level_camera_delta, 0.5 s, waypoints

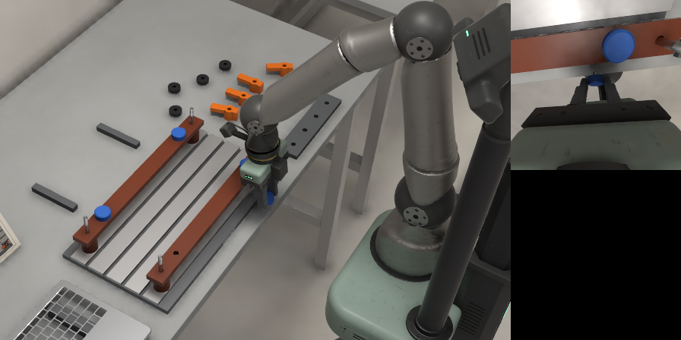R 92 1315 1165, 13 99 -3, 52 -4 85, 31. Base. Camera 1349, 4 73 68, 100 -5 0

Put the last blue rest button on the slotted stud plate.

R444429445515442485494 B500500500
